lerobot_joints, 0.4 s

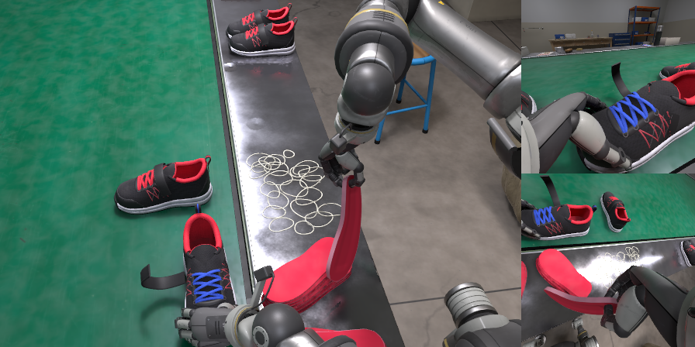R joints 153 55 -104 126 103 -96 123, 550 -178 191, -31 35 -89, 49 -74 -46, 0, tips 9 28 90, 16 42 92, 6 37 53, -8 36 47, -18 35 43. L joints 105 22 -85 80 48 -38 85, 801 -75 25, 0 -62 -79, -100 0 0, 75, tips 13 5 105, 18 -82 106, 4 -83 106, -10 -86 102, -23 -80 90. Torso joints 116. Camera 773 378 788, -10 -71 -70, -99 14 0
{"right_j1.pos": 153.4, "right_j2.pos": 54.9, "right_j3.pos": -104.1, "right_j4.pos": 125.9, "right_j5.pos": 102.8, "right_j6.pos": -96.4, "right_j7.pos": 122.7, "right_grip.pos": 0, "right_thumb_x.pos": 9.4, "right_thumb_y.pos": 28.5, "right_thumb_z.pos": 90.4, "right_index_x.pos": 16.0, "right_index_y.pos": 42.1, "right_index_z.pos": 92.1, "right_middle_x.pos": 5.9, "right_middle_y.pos": 37.5, "right_middle_z.pos": 53.1, "right_ring_x.pos": -8.4, "right_ring_y.pos": 36.2, "right_ring_z.pos": 47.2, "right_little_x.pos": -18.4, "right_little_y.pos": 35.0, "right_little_z.pos": 42.8, "left_j1.pos": 105.3, "left_j2.pos": 21.6, "left_j3.pos": -84.9, "left_j4.pos": 80.2, "left_j5.pos": 48.1, "left_j6.pos": -37.9, "left_j7.pos": 84.8, "left_grip.pos": 93, "left_thumb_x.pos": 13.1, "left_thumb_y.pos": 5.3, "left_thumb_z.pos": 104.6, "left_index_x.pos": 17.7, "left_index_y.pos": -82.1, "left_index_z.pos": 105.8, "left_middle_x.pos": 4.3, "left_middle_y.pos": -83.1, "left_middle_z.pos": 105.8, "left_ring_x.pos": -10.2, "left_ring_y.pos": -86.4, "left_ring_z.pos": 102.3, "left_little_x.pos": -23.5, "left_little_y.pos": -80.4, "left_little_z.pos": 89.7, "t1.pos": 115.8}

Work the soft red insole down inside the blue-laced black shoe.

{"right_j1.pos": 158.0, "right_j2.pos": 48.3, "right_j3.pos": -104.4, "right_j4.pos": 122.5, "right_j5.pos": 94.9, "right_j6.pos": -104.1, "right_j7.pos": 124.6, "right_grip.pos": 0, "right_thumb_x.pos": 15.9, "right_thumb_y.pos": 40.4, "right_thumb_z.pos": 84.7, "right_index_x.pos": 18.7, "right_index_y.pos": 31.8, "right_index_z.pos": 84.5, "right_middle_x.pos": 5.9, "right_middle_y.pos": 37.5, "right_middle_z.pos": 53.1, "right_ring_x.pos": -8.5, "right_ring_y.pos": 35.7, "right_ring_z.pos": 47.4, "right_little_x.pos": -17.8, "right_little_y.pos": 34.3, "right_little_z.pos": 42.8, "left_j1.pos": 105.3, "left_j2.pos": 21.5, "left_j3.pos": -84.9, "left_j4.pos": 80.0, "left_j5.pos": 48.2, "left_j6.pos": -37.9, "left_j7.pos": 84.7, "left_grip.pos": 75, "left_thumb_x.pos": 12.1, "left_thumb_y.pos": -34.8, "left_thumb_z.pos": 102.6, "left_index_x.pos": 16.5, "left_index_y.pos": -60.3, "left_index_z.pos": 106.8, "left_middle_x.pos": 3.3, "left_middle_y.pos": -72.1, "left_middle_z.pos": 105.8, "left_ring_x.pos": -9.5, "left_ring_y.pos": -80.5, "left_ring_z.pos": 103.4, "left_little_x.pos": -22.5, "left_little_y.pos": -78.4, "left_little_z.pos": 90.7, "t1.pos": 115.7}
